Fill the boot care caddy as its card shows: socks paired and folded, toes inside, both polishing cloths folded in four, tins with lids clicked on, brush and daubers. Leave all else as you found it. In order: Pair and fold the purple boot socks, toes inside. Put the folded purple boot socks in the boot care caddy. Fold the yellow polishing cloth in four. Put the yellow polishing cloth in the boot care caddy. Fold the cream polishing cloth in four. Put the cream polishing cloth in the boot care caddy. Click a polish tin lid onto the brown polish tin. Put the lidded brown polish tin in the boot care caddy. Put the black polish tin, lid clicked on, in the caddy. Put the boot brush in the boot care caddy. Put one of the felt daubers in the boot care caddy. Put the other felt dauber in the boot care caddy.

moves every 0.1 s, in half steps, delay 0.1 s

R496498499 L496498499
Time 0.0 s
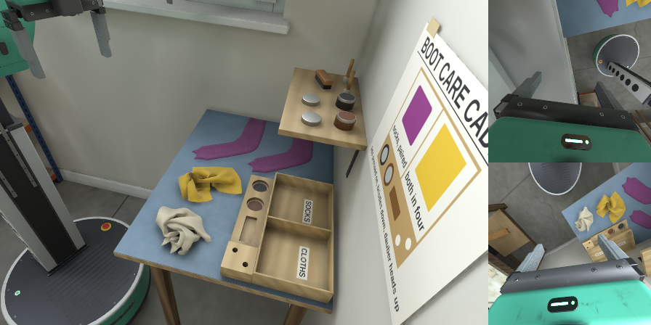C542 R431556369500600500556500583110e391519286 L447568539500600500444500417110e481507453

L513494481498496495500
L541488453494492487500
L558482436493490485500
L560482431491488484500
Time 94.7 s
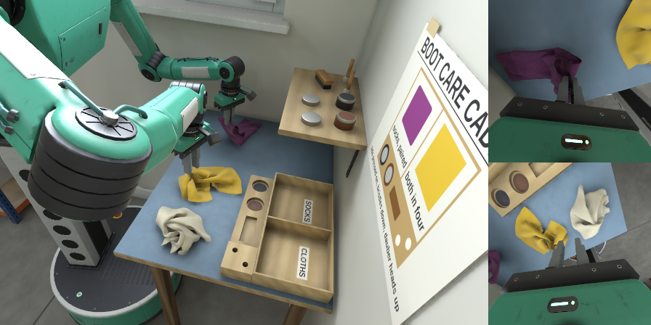C542 R474637393499600500446499416022e464553306 L495657480500600500429500429007e417625525

L472522466498522499500
L471522470498520499500
L467524475500516500500
L464526476500514500500e479508492
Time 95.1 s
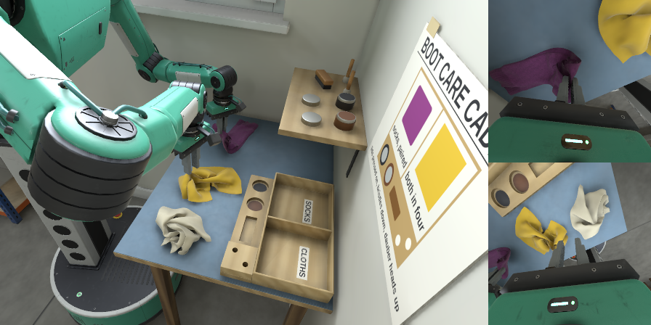C542 R474637393499600500446499416022e464553306 L489663471500600500418500443007e414626525

Re503496503 L462528477500514500500
L461528479500514500500
L461528479499514502500
L462528482500512500500
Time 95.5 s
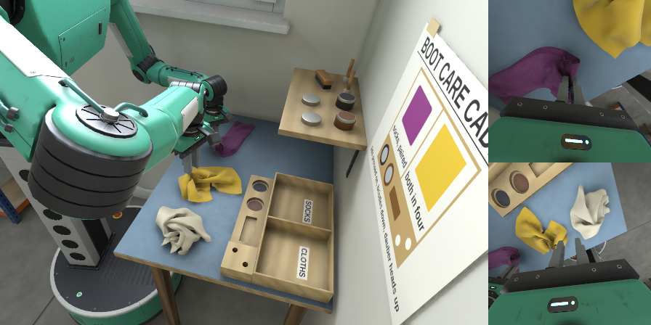C542 R474636393499600500446499416022e464553306 L480669466500600500412500452007e409627525

L462528482500508500500
L462528482498506499500
L464526482498504499500
L470520489500502500500
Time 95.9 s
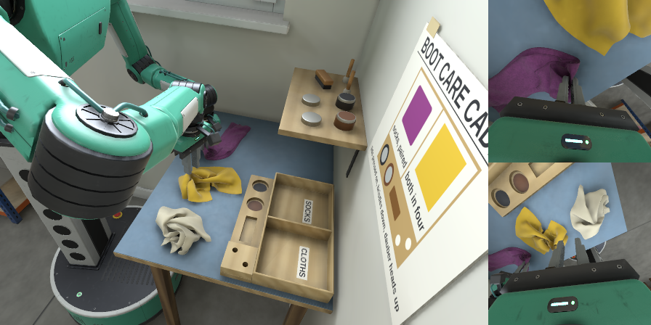C542 R474637393499600500446499416022e464553306 L473675461500600500409500459007e404627525

L479514492500502500500
L489508496
hold
hold
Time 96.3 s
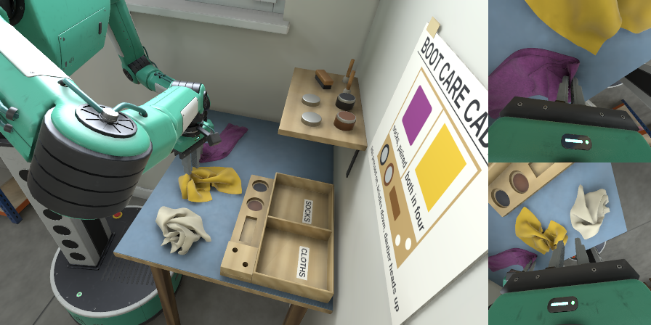C542 R474637393499600500446499416022e464553306 L468679459500600500408500460007e401628524

L497498501500500500511
hold
hold
hold
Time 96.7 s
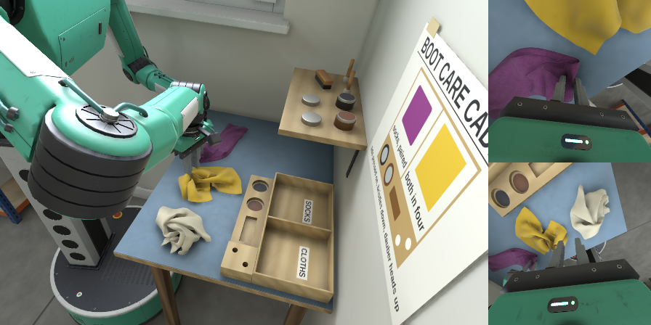C542 R474637393499600500446499416022e464553306 L468679459500600500408500460018e401628524

L500498500500500500510
L500496500
L498492499
L497478501
